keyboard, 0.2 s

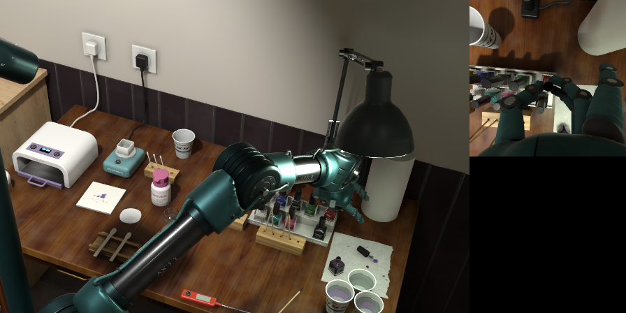R 347 1201 1306, 11 90 42, 97 0 -25, 8, tips 0 -15 143, 35 87 141, 12 12 145, -12 12 145, -35 86 141. Camera 1299, 4 63 78, 100 -6 0

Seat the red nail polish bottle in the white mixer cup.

> w1 e15 x8 index 0 -2 1 little 0 -4 3
